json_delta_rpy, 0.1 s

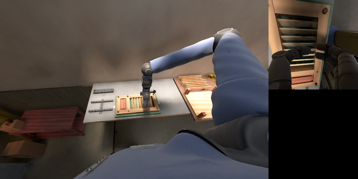R 523 -237 94, -16 2 -99, -97 18 16, 12, tips 0 -18 158, 15 16 160, -15 16 160. Base. Head -15 50. Camera 132 -27 837, 61 -16 -78, -26 -97 0

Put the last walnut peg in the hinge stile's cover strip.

{"arm": {"position": {"x": 13.4, "y": 19.2, "z": 1.0}, "rotation": {"roll": -0.2, "pitch": 0.3, "yaw": 0.0}}}
